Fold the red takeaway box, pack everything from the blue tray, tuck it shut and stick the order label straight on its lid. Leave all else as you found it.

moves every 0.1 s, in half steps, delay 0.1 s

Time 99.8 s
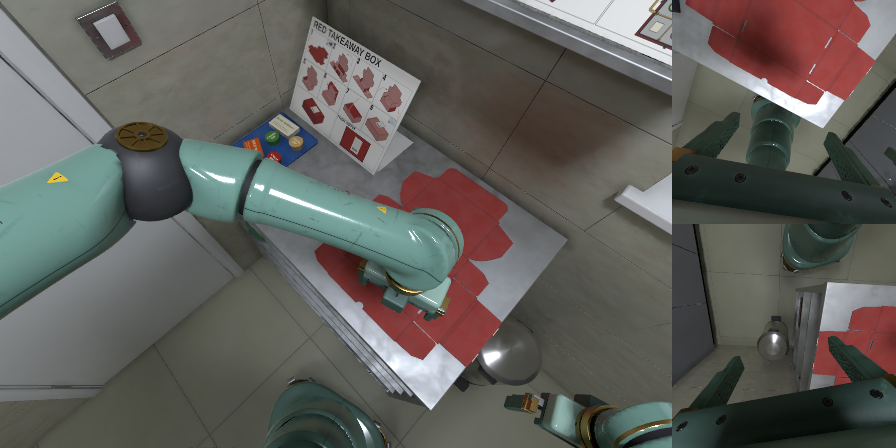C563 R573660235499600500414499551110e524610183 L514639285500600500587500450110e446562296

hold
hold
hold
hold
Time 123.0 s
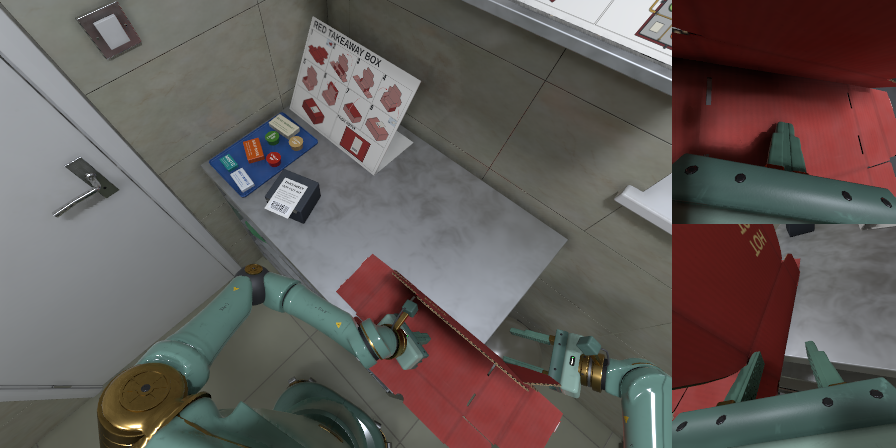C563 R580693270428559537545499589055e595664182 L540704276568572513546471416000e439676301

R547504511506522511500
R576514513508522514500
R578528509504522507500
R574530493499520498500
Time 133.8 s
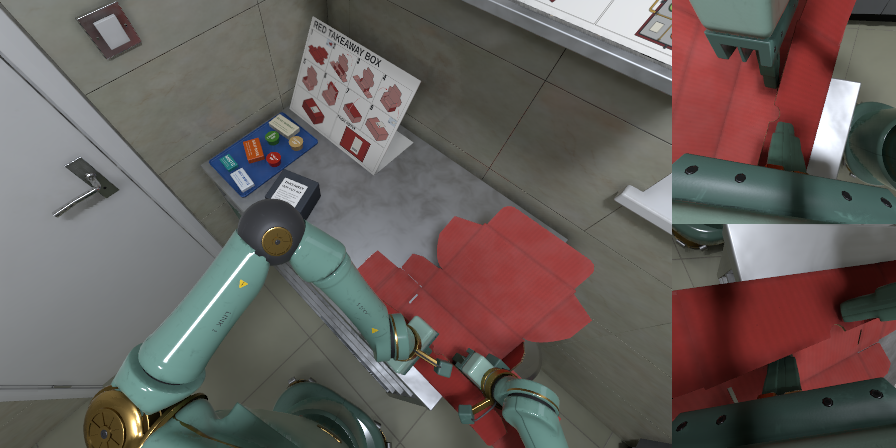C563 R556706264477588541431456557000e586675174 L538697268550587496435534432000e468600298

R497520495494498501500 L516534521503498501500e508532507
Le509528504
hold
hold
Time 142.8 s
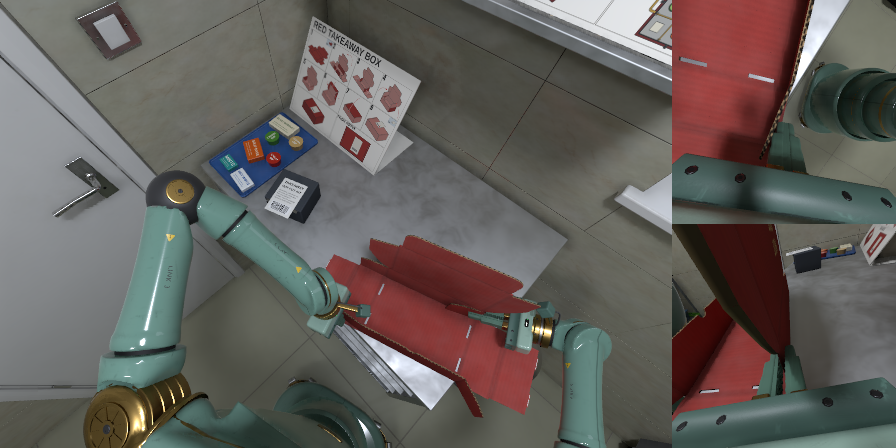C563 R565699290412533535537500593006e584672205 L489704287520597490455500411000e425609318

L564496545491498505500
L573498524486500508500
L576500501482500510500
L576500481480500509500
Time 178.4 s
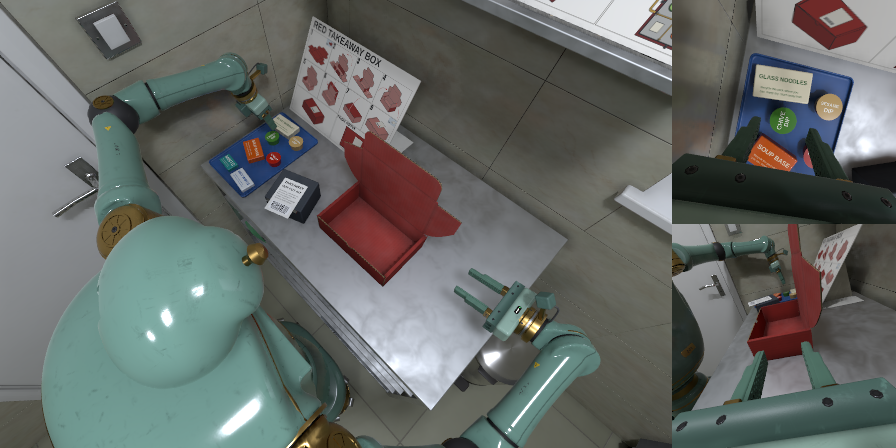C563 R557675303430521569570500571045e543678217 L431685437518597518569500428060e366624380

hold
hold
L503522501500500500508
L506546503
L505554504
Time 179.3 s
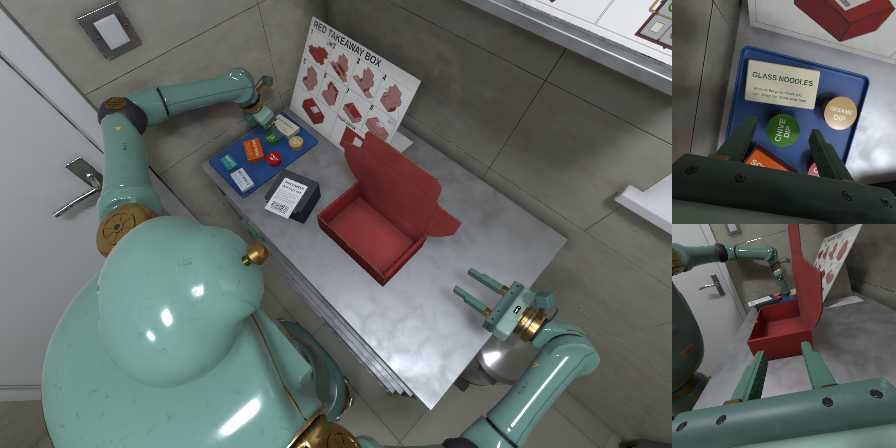C563 R556675303430521569570500571045e543679217 L432697438518597518569500428068e370627382

L499528498
L499518498
hold
hold
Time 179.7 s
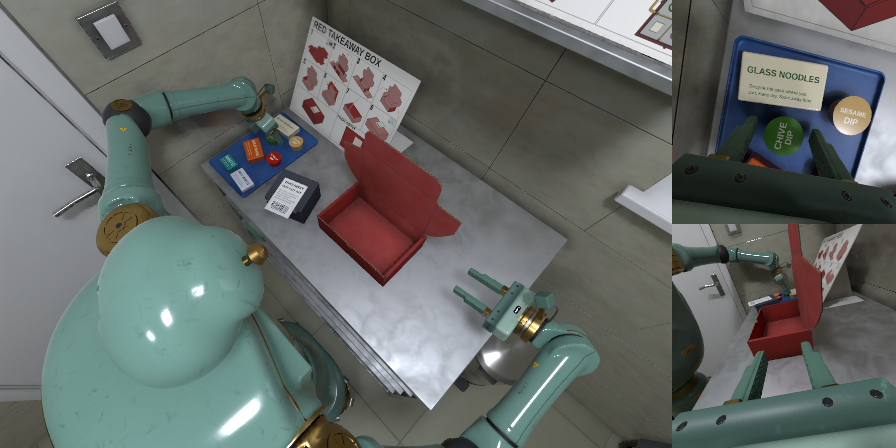C563 R556675303430521569570500571045e543679217 L432703438518597518569500428068e371628382

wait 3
L498498501
hold
hold
L500498500
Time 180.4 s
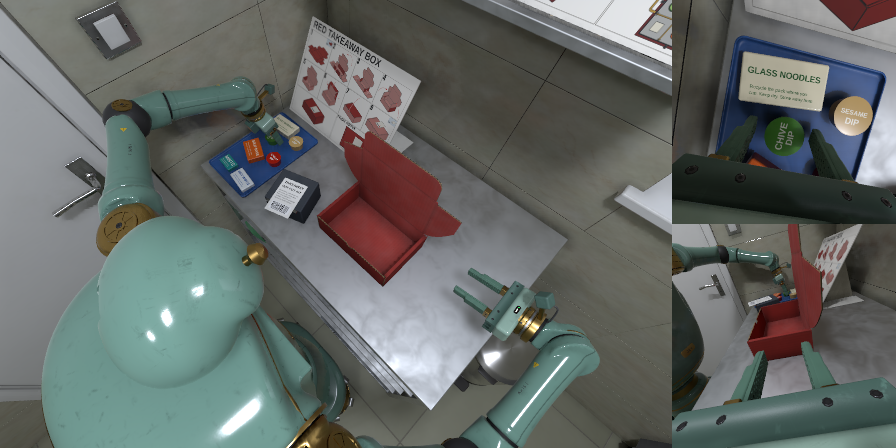C563 R556675303430521569570500571045e543679217 L432703438518597518569500428068e371628382

hold
L500498500500500500472
hold
hold
hold
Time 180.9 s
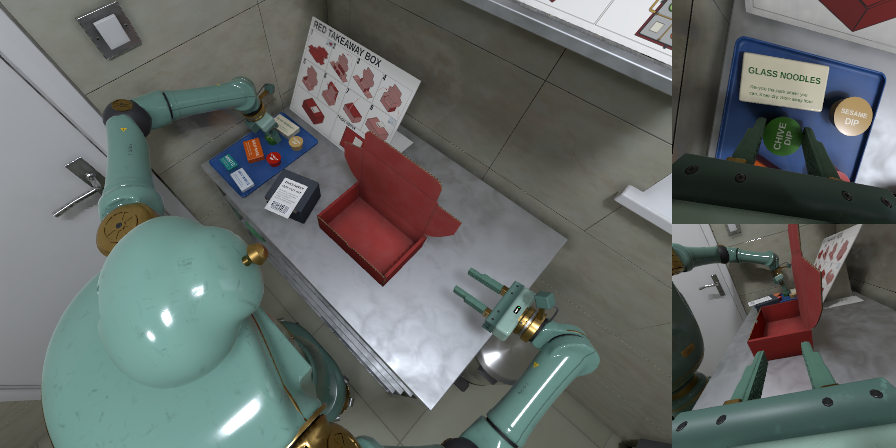C563 R556675303430521569570500571045e543679217 L432703438518597518569500428047e371628382

hold
L499500498500500500493
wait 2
L500500500500500500504
hold
L500480500e496486497
L500444500
L501412497
L502404495
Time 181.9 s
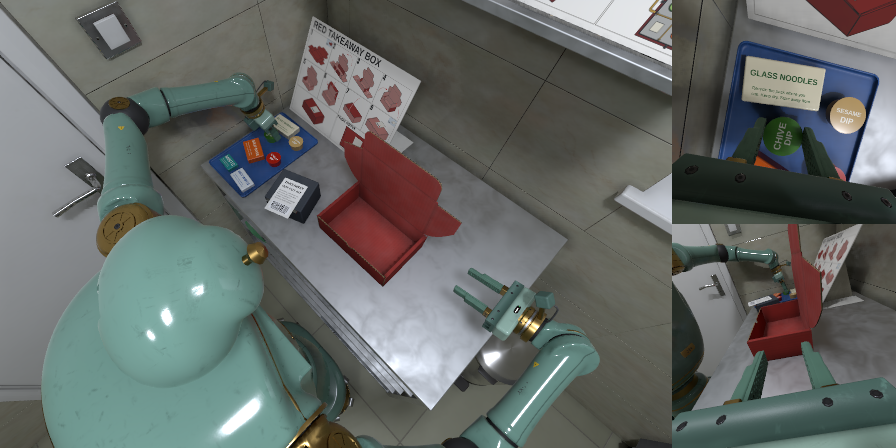C563 R556675303430521569570500571045e543678217 L432698438519597518569500428047e370626382

L515414478
L540438448
L558462422
L566484409
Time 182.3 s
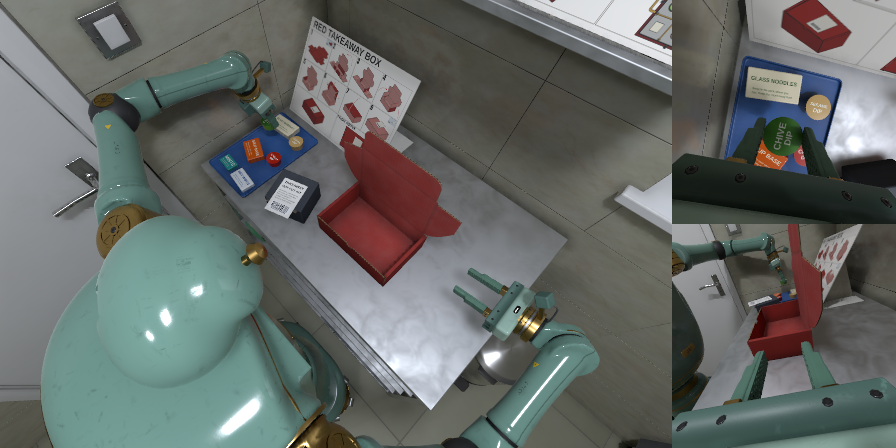C563 R556675303430521569570500571045e543678217 L436681433519596519570500428047e368622381

L572496403e526482511
L573500400
L571498401
L573498400
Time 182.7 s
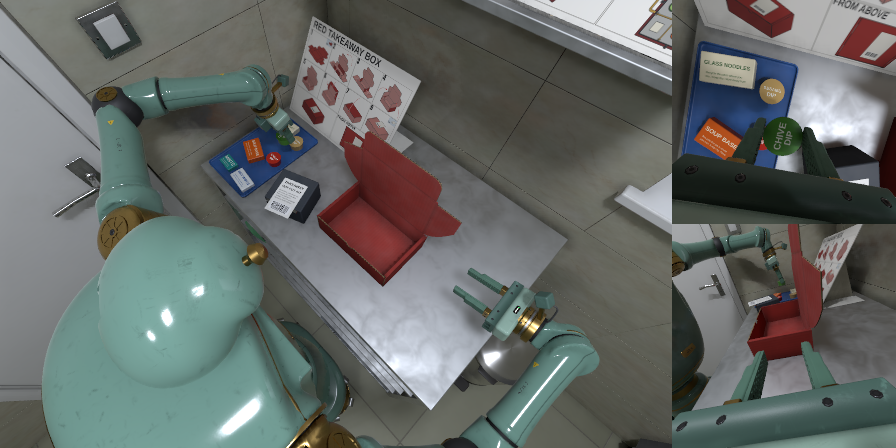C563 R556676303430521569570500571045e543679217 L450679414518597519570501428047e372619382

L573500400
L571500401498498501500
L572500403
L575500404499500498500
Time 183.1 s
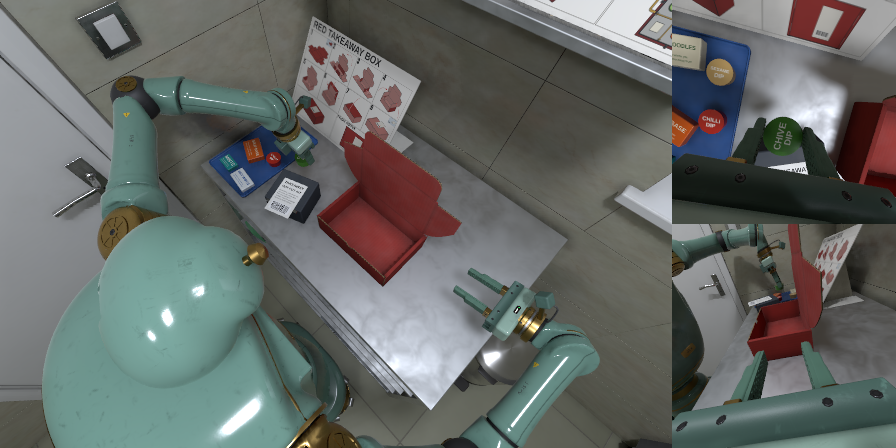C563 R556675303430521569570500571045e543679217 L466679394518597518570501429047e385615385

L577500403e598470499
L577500407
L577500407500500500500
L578502409
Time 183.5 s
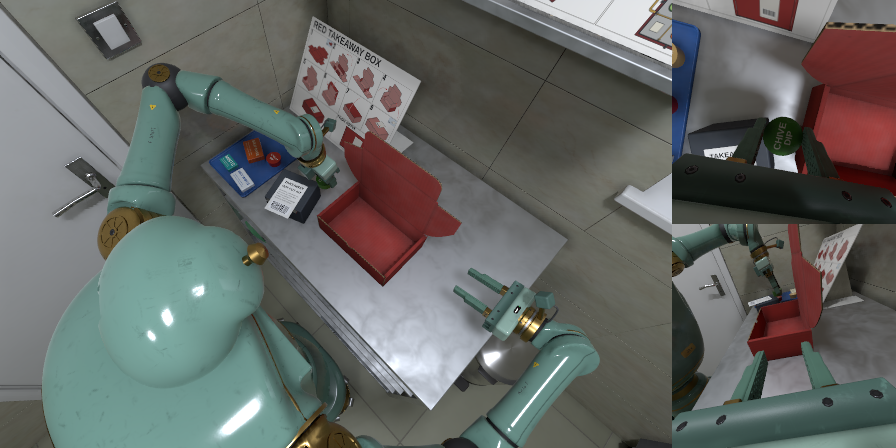C563 R556675303430521569570500571045e543679217 L482679374518597518570500429047e405609385

L578502409
L577502407
L577500407
L579500408
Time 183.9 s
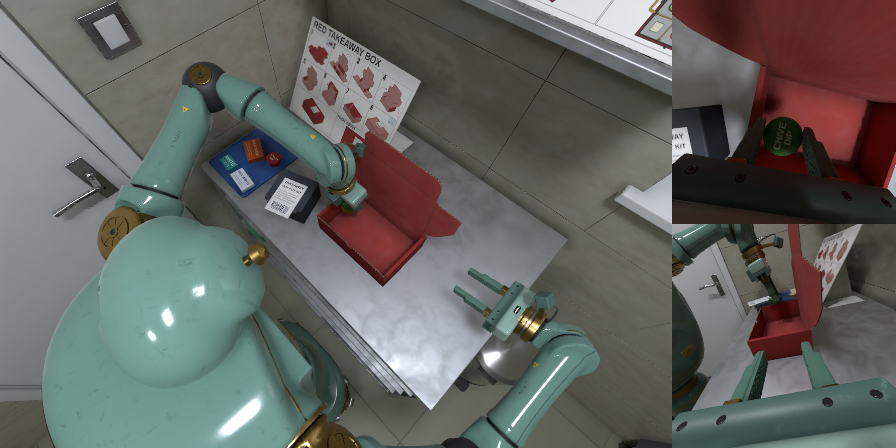C563 R556675303430521569570500571045e543679217 L498680355518597518570501429047e429606379

L576506410
L573512414
L560530430
L538556456501500497500
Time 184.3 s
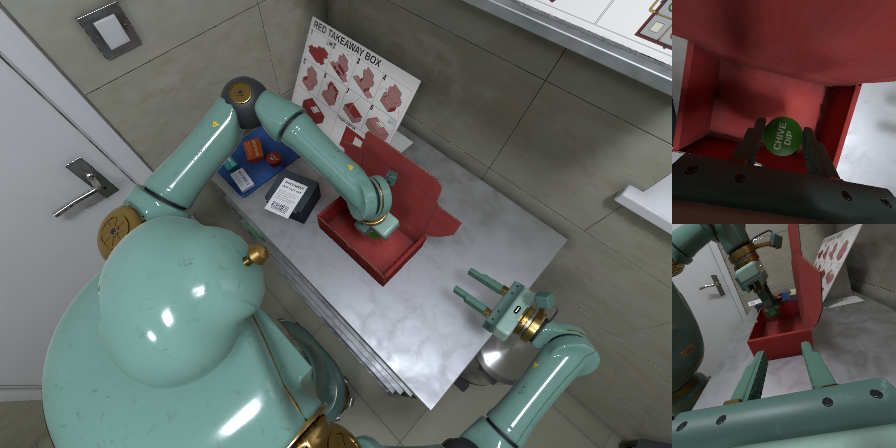C563 R556675303430521569570500571045e543679217 L515682337517597518570501429047e449606366

L517574481
L504578495
L500568500
L498552501
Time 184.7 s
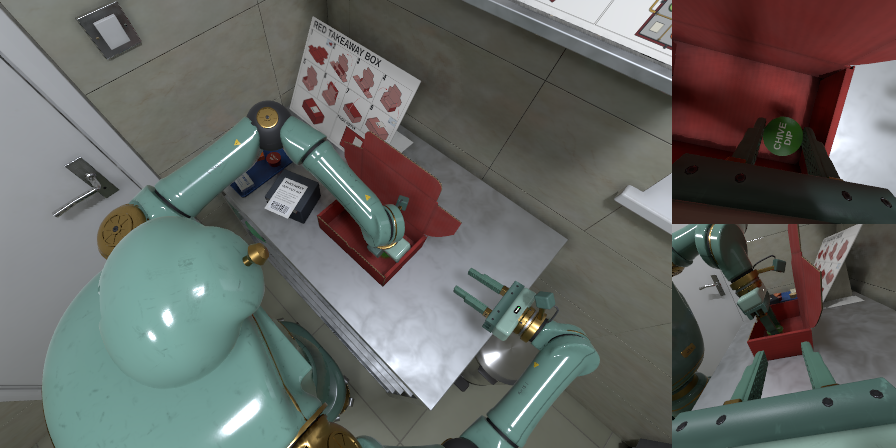C563 R556675303430521569570500571045e543679217 L520695331518597518571500429047e457615361

L498530501
L498512501
hold
hold
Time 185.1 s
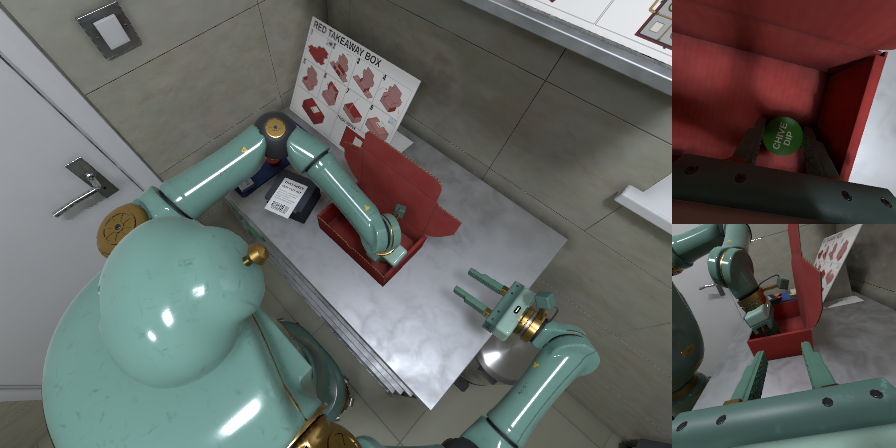C563 R556675303430521569570500571045e543679217 L520703331518597518570500429047e458620361

L498500501500500500510
L498500501500500500508
hold
hold
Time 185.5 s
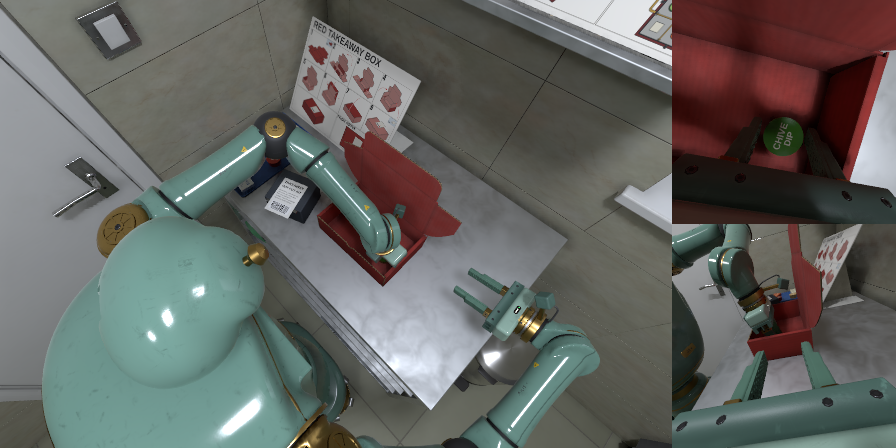C563 R556675303430521569570500571045e543679217 L520703331518597518570500429057e458620361

hold
hold
L500480500
L500446500
L496418502
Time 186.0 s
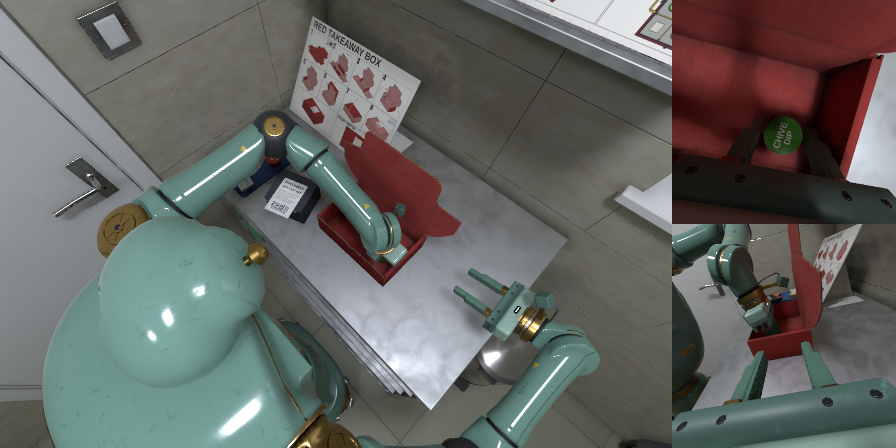C563 R556675303430521569570500571045e543679217 L520700331518597518570500429055e458619361

L490408508500498500500
L474422531500492500500
L451446559500484500500
L429470583500478500500
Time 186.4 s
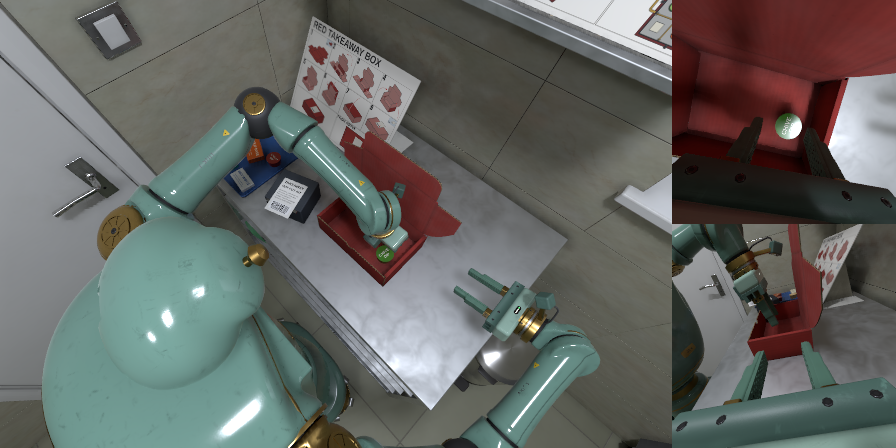C563 R556675303430521569570500571045e543679217 L516683335518596519573500431055e453608363

L419486593499474503500
L416496597499474503500
L416500597501474502500
L415500598500474500500
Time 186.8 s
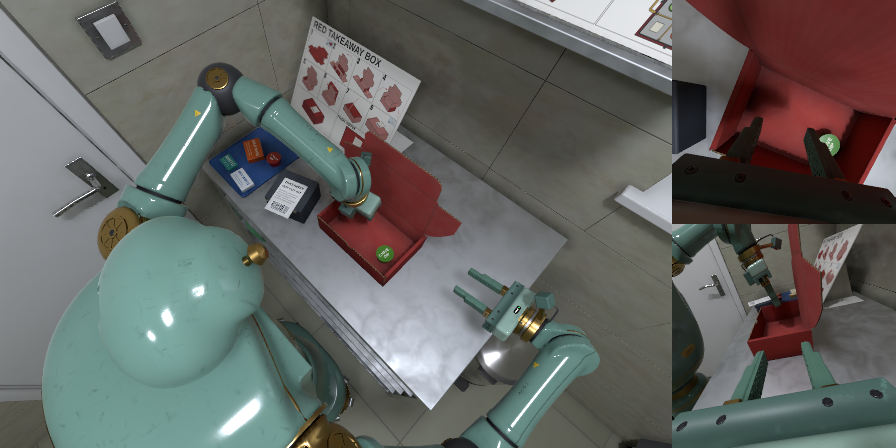C563 R556675303430521569570500571045e543679217 L500681354515597521583500445055e436603374

L415498598500472500500
L415498598501472502500
L415500599501472502500
L421500601501468502500
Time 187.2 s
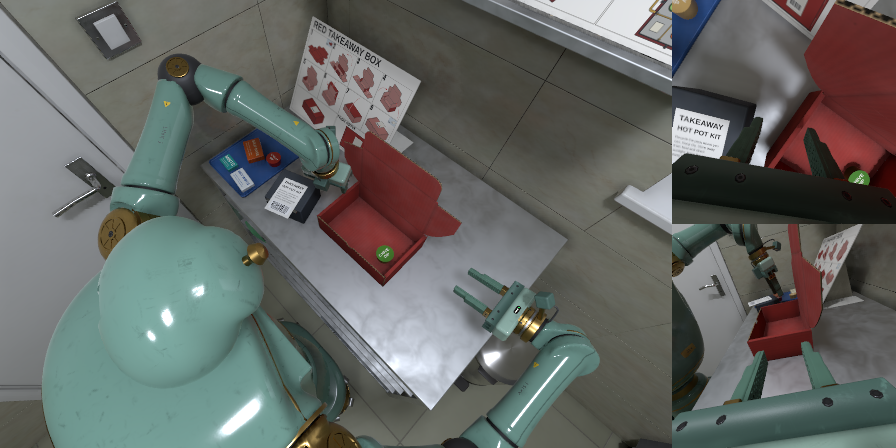C563 R556675303430521569570500571045e543679217 L483680374511597524592499462055e415603382

L427504604501460502500
L433504610501452502500
L439506614501448502500e454524507
L442508614501446502500e461532508
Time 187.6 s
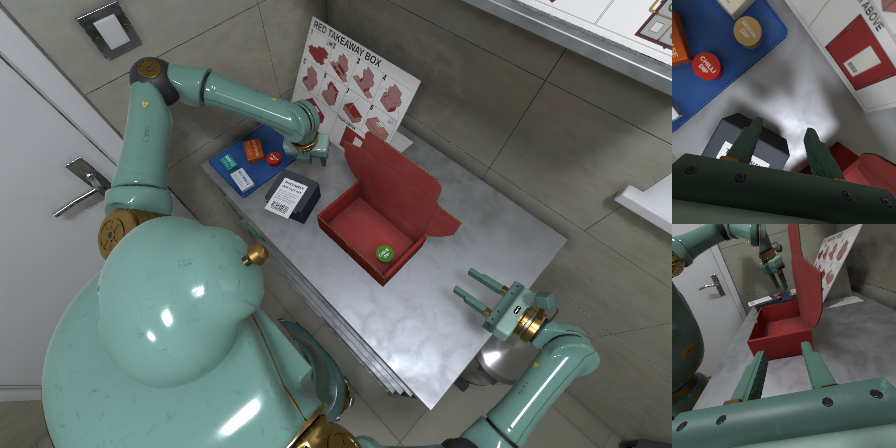C563 R556675303430521569570500571045e543679217 L468681395503597525600500490055e399606385

L442508614503444501500
L444508613503444501500
L446506612503444501500
L444508613503444501500e507526505
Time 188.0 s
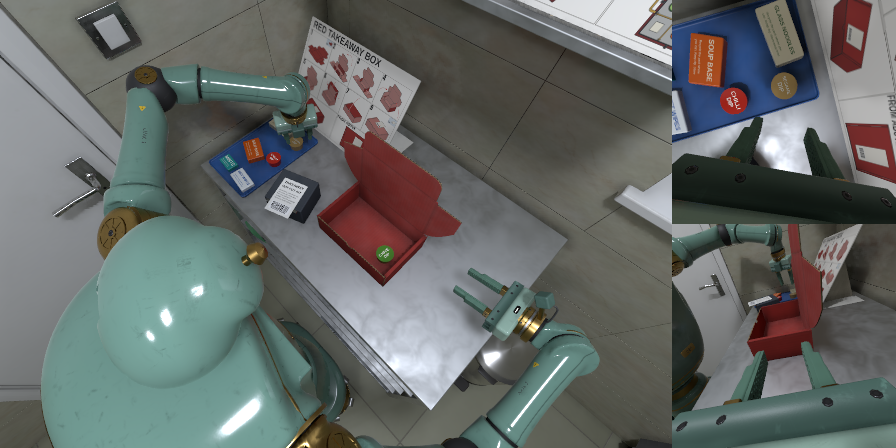C563 R556675303430521569570500571045e543679217 L457683419493597524596500529055e394611386

L444508613502444499500e515530506
L444508613500444500500
L446506612503444501500
L456504586503456501500
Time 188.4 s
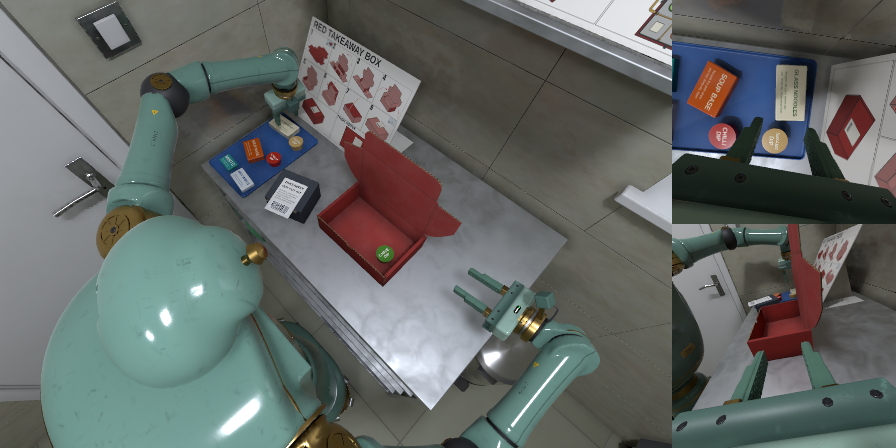C563 R556675303430521569570500571045e543678217 L445684442484597518576501565055e398616387

L477502545
L493500513503494501500
hold
hold
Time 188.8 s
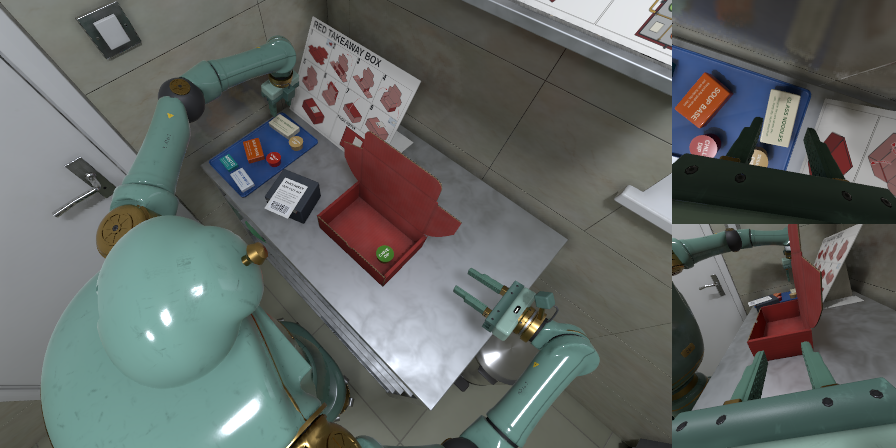C563 R556675303430521569570500571045e543678217 L440685450481597516566500575055e405620387

L496524500500502500520
L493546499
L493554499
L496546500
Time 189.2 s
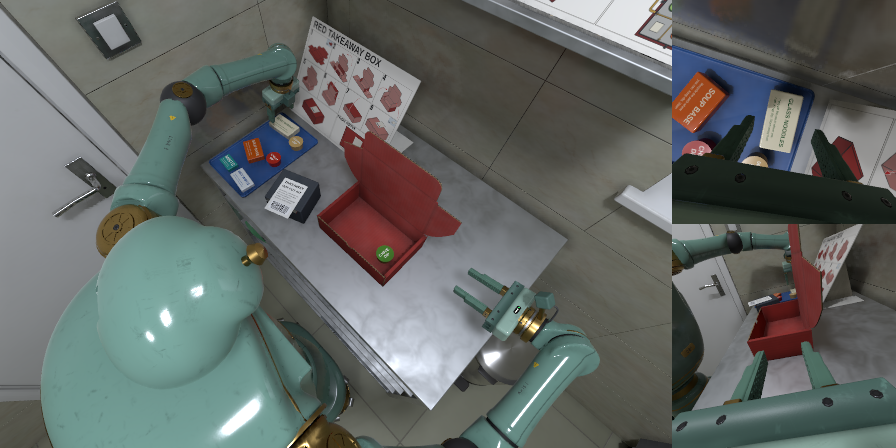C563 R556675303430521569570500571045e543678217 L440691451481597517567501575075e405622387

L497540499
L497534499
L500532500
L500530500
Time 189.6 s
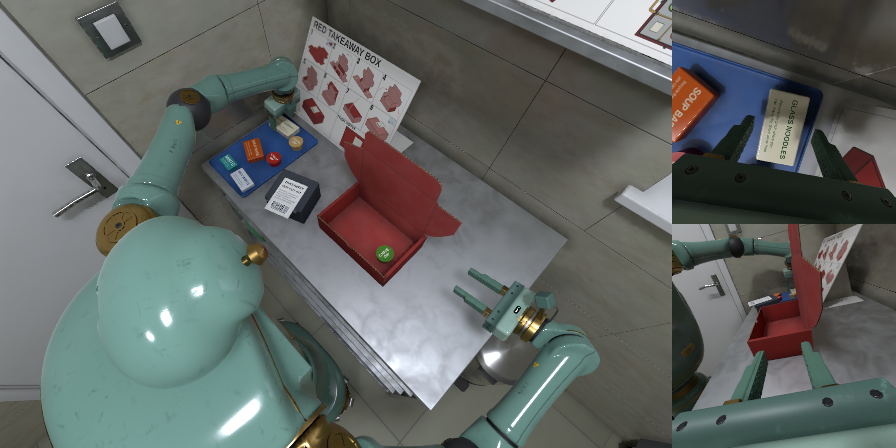C563 R556675303430521569570500571045e543678217 L439699451481597517566500575075e406626388

L500520500
hold
L499498498
hold
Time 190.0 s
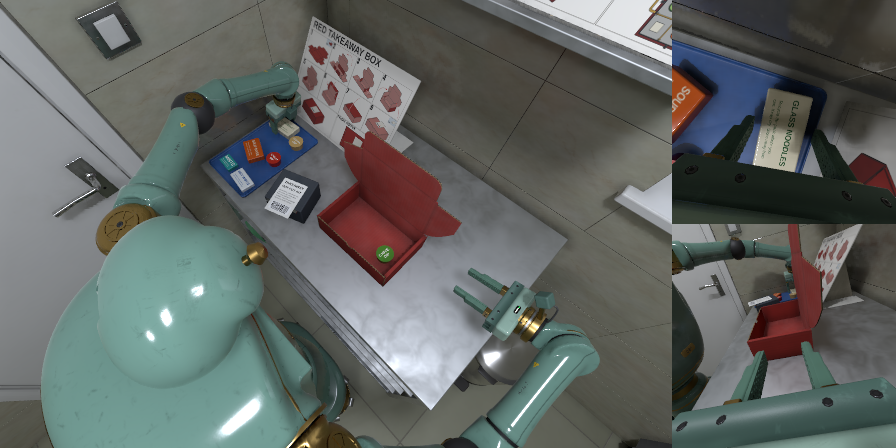C563 R556675303430521569570500571045e543678217 L439703451481597517566500575075e407629387

hold
L500500500500500500472
hold
hold
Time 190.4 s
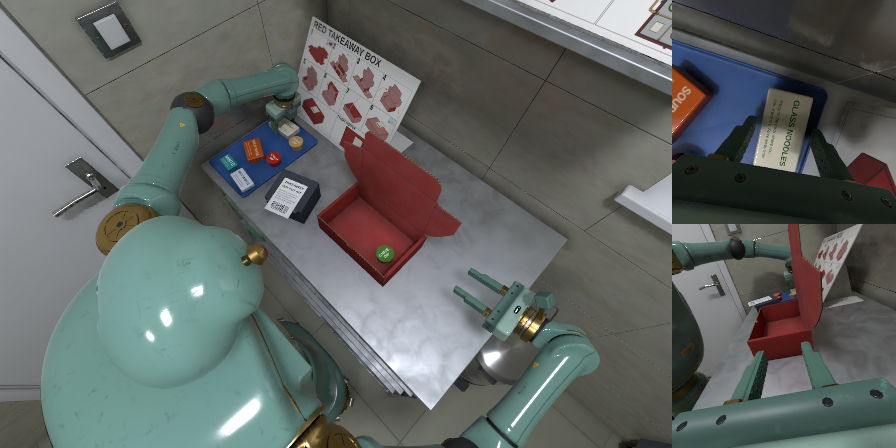C563 R556675303430521569570500571045e543678217 L439703451481597517567500575056e407629387

hold
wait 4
L499462498
L499424498
L501402497502502499500e482446501
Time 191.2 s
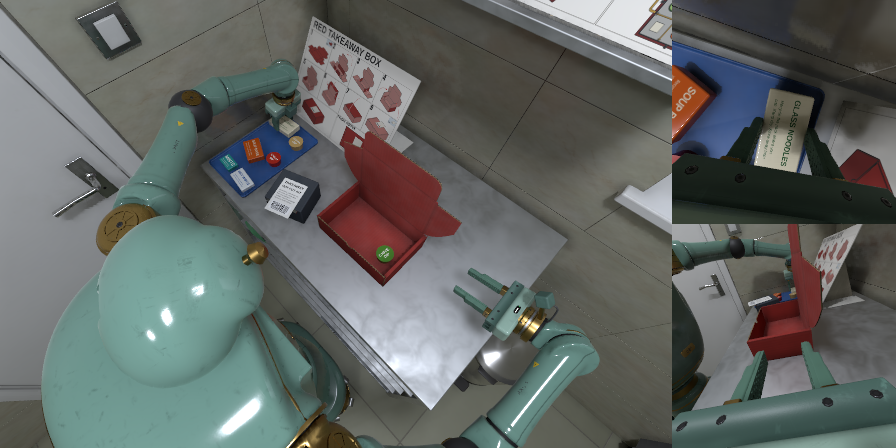C563 R556676303430521569570500571045e543678217 L439698451481597517567500575054e406628388

L503408489500506500500e482444496
L517426461498520501500e466454496
L532448430498534501500e454462496
L543472408500546500500
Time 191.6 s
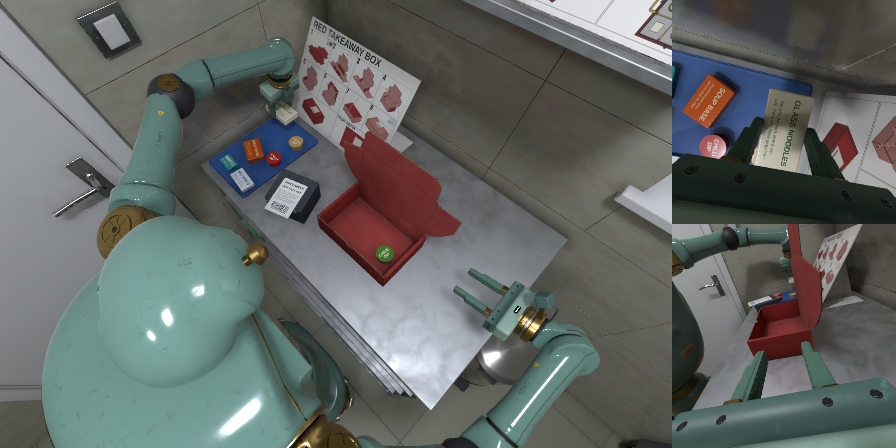C563 R556676303430521569570500571045e543679217 L442682445483597519574500567054e400617387

L549488398498554501500
L553500393498556501500
L555502392498556501500
L554500390498556501500
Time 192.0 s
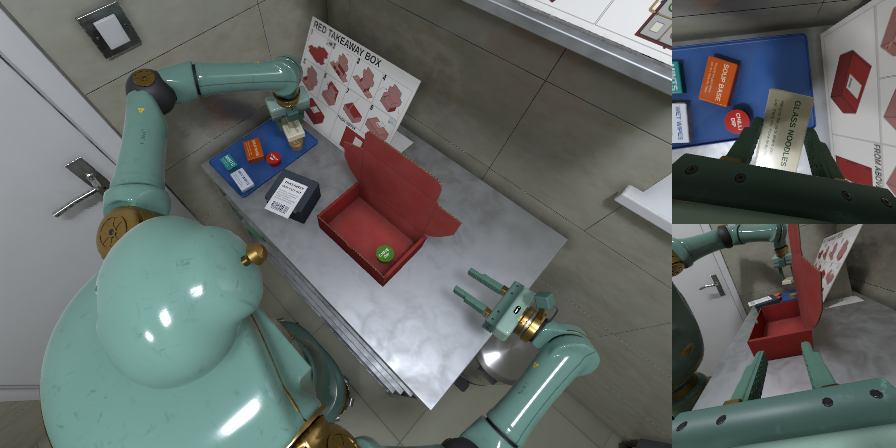C563 R556675303430521569570500571045e543678217 L453679425491596525594500535054e392613386

L551498390497556499500
L553500389497556499500
L555502389497556499500
L556502391498556501500e535488501
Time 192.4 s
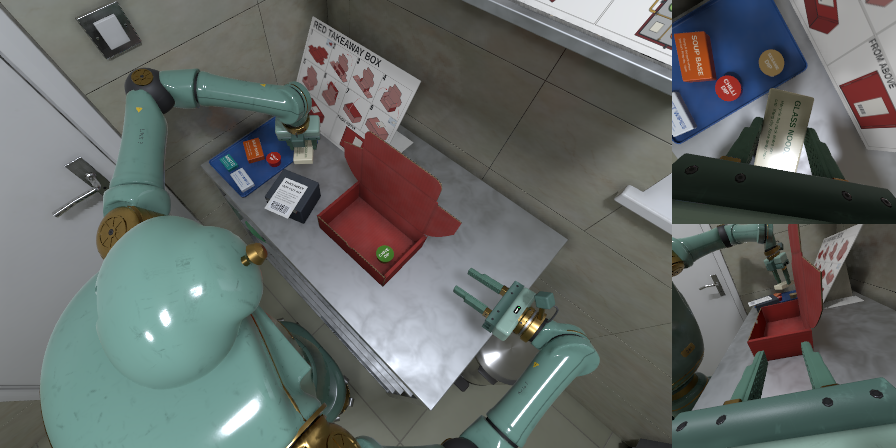C563 R556675303430521569570500571045e543678217 L464679403501596526600500496054e392612386

L559500392498556501500
L566500397498552501500
L577502403497548499500
L585504410499544498500
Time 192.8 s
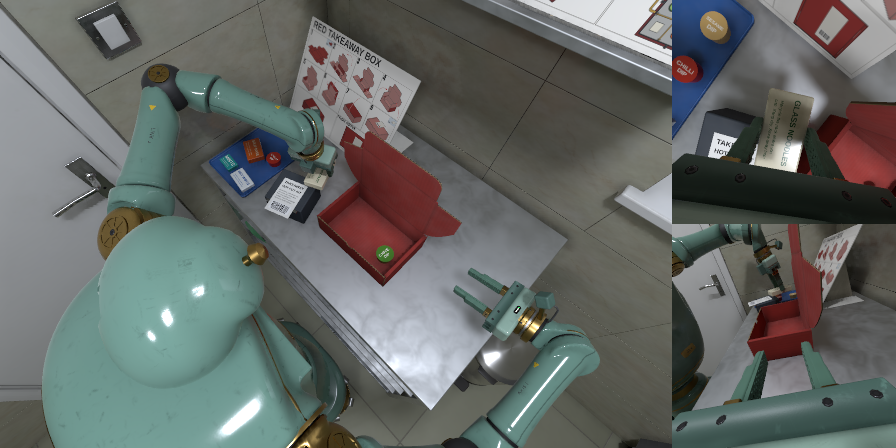C563 R556675303430521569570500571045e543679217 L477679381510597524591501459054e402610386

L587508413499542498500
L585514419499538498500
L577526428499534498500
L554548449499524498500
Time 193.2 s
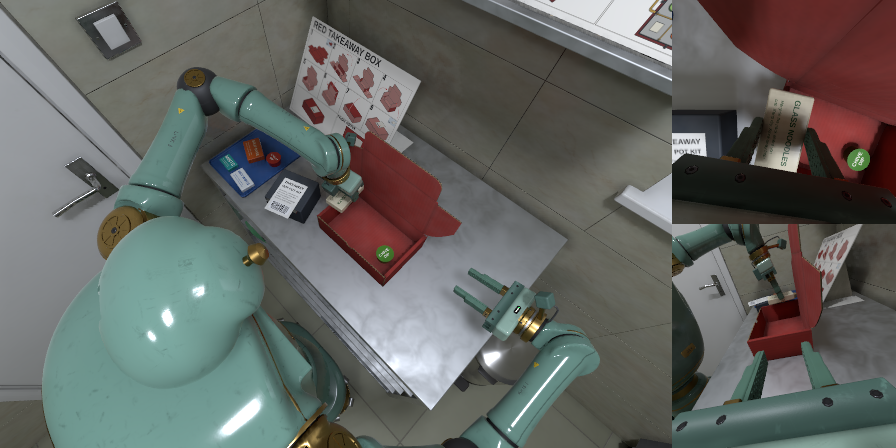C563 R556675303430521569570500571045e543679217 L495681365516597520576501435054e420611383

L528568473499512498500
L510578490
L502576495499502498500
L499562498
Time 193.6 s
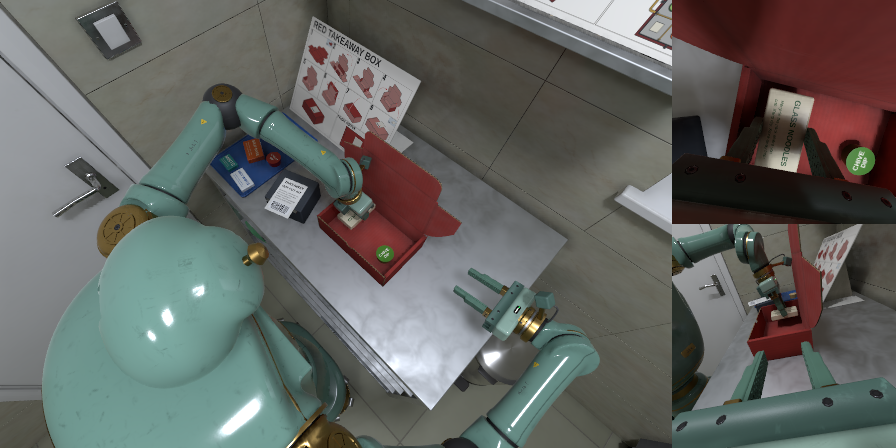C563 R556675303430521569570500571045e543679217 L501695360518597518571500429054e430619381

L497542499
L497520499500500500500
L499506498
hold
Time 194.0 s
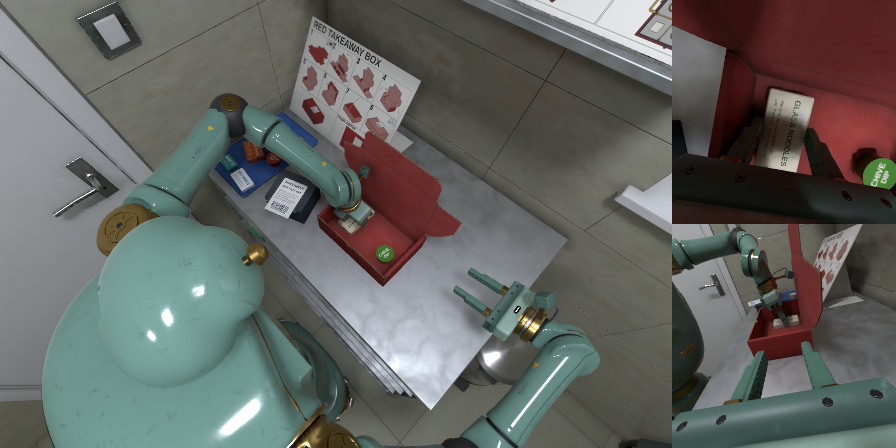C563 R556675303430521569570500571045e543679217 L501703360519597518570500429054e431626381

hold
L499502498500500500510
L499502498500500500508
hold
hold
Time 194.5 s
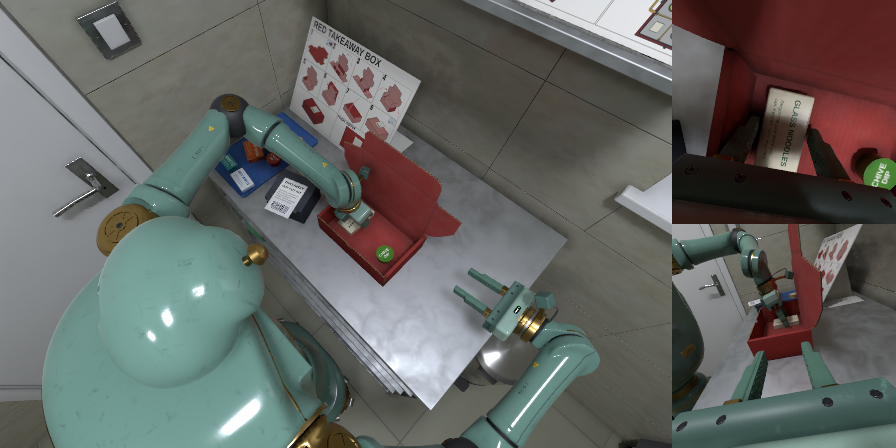C563 R556675303430521569570500571045e543679217 L501703359519597518570500429062e431626381

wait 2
L500480500
L500446500
L496420502
L492410507
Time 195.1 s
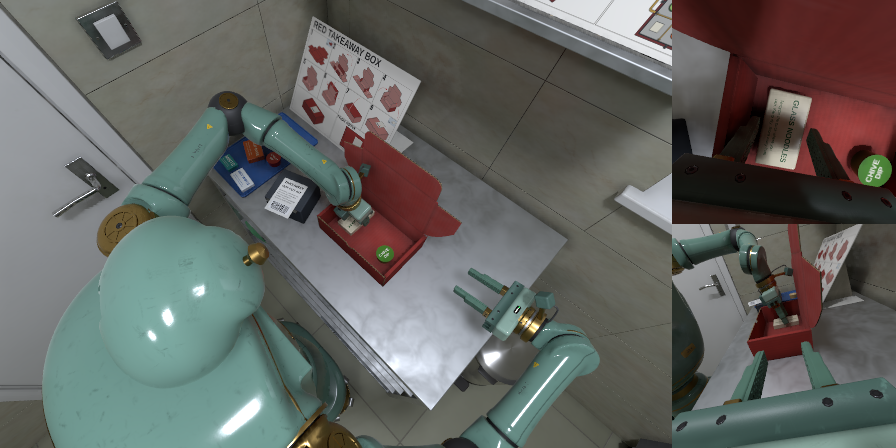C563 R556675303430521569570500571045e543679217 L501699359519597518570500429062e430623381

L474420523
L448442547
L426466568
L413484578
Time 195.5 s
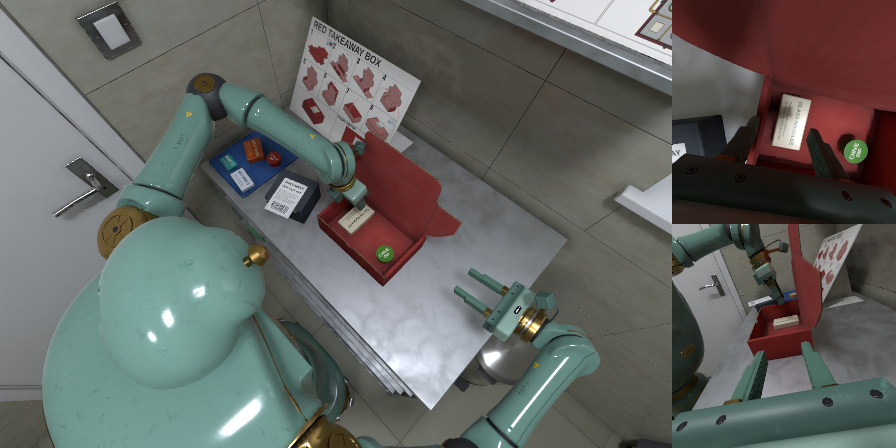C563 R556675303430521569570500571045e543679217 L495683364519596518570500429062e421614384

L410494584
L414498589499500503500
L424500594
L434502603
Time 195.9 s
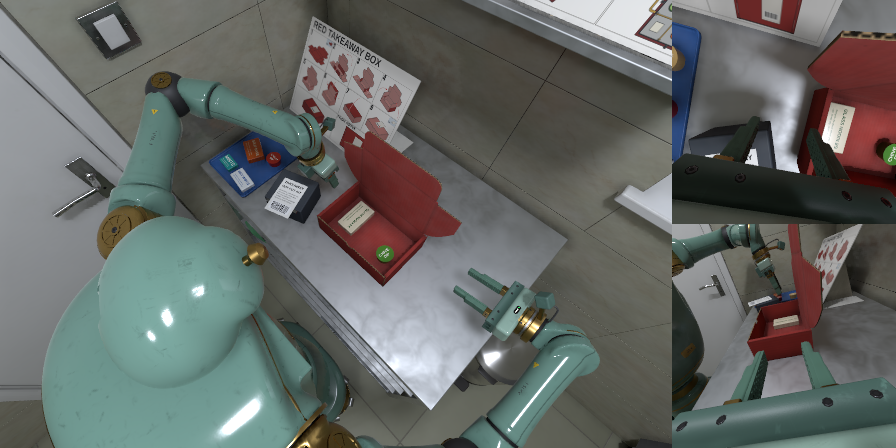C563 R556675303430521569570500571045e543679217 L477680381519597518570500429062e398616387

L443504607500500500500
L445504608
L448502609
L449502610e474504494
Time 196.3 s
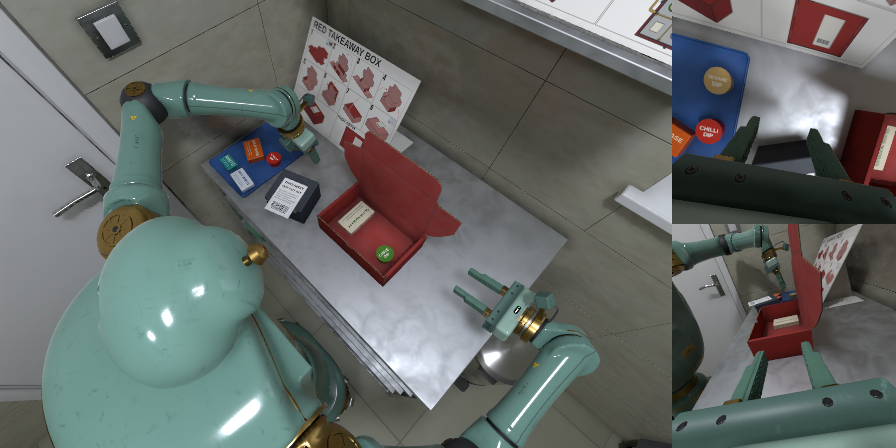C563 R556675303430521569570500571045e543679217 L465681403519597517570499428062e383621386

L450502612e482506496
L449500610e493510499
L461502586e497506499
L481498545502502499500
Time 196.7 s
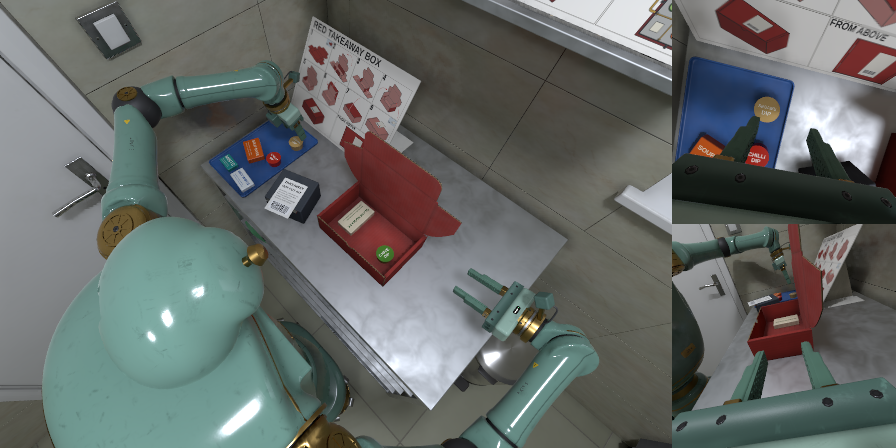C563 R556676303430521569570500571045e543679217 L455682423519597517570499428062e379623385

hold
hold
hold
hold
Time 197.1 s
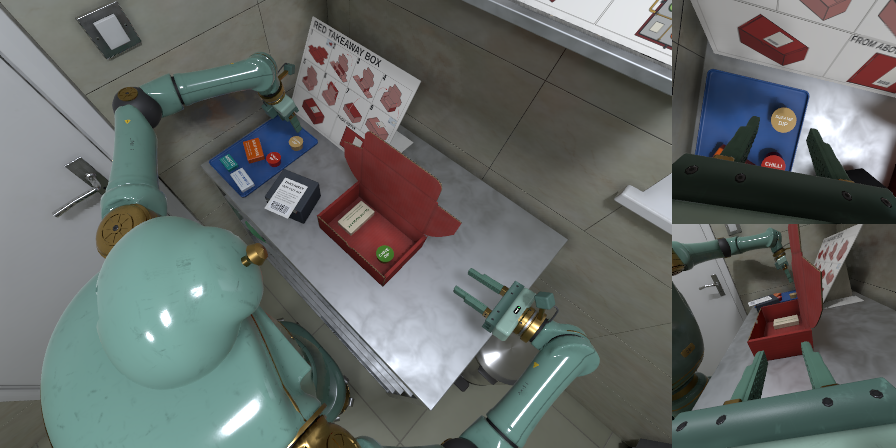C563 R556675303430521569570500571045e543678217 L451682431519597517569499428062e379622385

L501526497500498500506
L504552498
L504562500500500500500
L504556498
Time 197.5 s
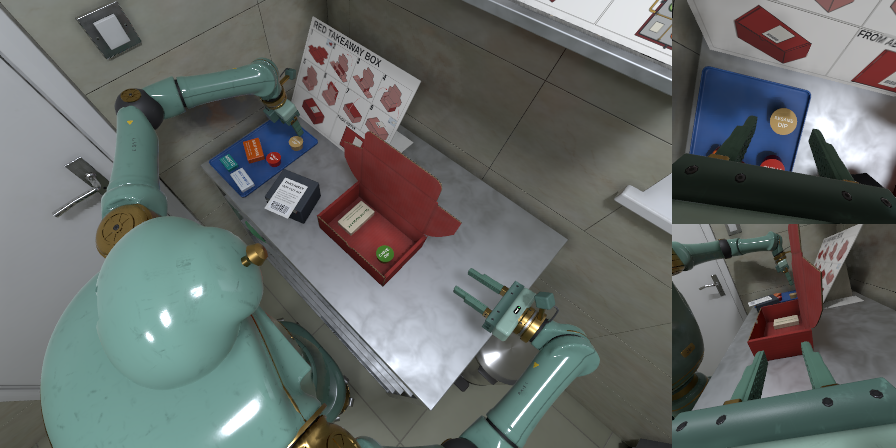C563 R556675303430521569570500571045e543678217 L451687431518597518570500428068e380624385

L501548497
L501542497
L500538500
L500534500
